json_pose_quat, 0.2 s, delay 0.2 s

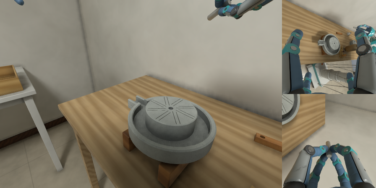R 512 42 375, 62 64 -46, 63 -5 78, 7, tips 0 -12 123, 11 0 123, 0 9 123, -10 0 123. L 409 494 455, 44 -69 -58, 36 -45 82, 126, tips 0 73 123, 73 0 123, 0 -73 123, -73 0 123. Base. Head 28 28. Camera 156 43 344, 78 41 -47, 47 -88 0
{"right": {"position": [0.512, 0.042, 0.375], "rotation": [0.067, 0.510, 0.686, 0.516], "gripper": 0.007, "thumb": [0.000, -0.012, 0.123], "index": [0.011, 0.000, 0.123], "middle": [0.000, 0.009, 0.123], "ring": [-0.010, 0.000, 0.123]}, "left": {"position": [0.409, 0.494, 0.455], "rotation": [0.445, 0.844, 0.274, 0.118], "gripper": 0.126, "thumb": [0.000, 0.073, 0.123], "index": [0.073, 0.000, 0.123], "middle": [0.000, -0.073, 0.123], "ring": [-0.073, 0.000, 0.123]}, "base": [0.000, 0.000, 0.000], "head": [0.487, 0.487]}

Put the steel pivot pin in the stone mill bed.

{"right": {"position": [0.514, 0.041, 0.375], "gripper": 0.000, "thumb": [0.000, -0.003, 0.118], "index": [-0.003, -0.003, 0.115], "middle": [0.001, 0.000, 0.117], "ring": [0.001, -0.003, 0.117]}, "left": {"position": [0.412, 0.492, 0.454], "rotation": [0.445, 0.845, 0.274, 0.118], "index": [0.074, 0.000, 0.123], "middle": [0.000, -0.073, 0.124], "ring": [-0.073, 0.000, 0.122]}, "base": [0.015, -0.003, 0.074], "head": [0.485, 0.487]}
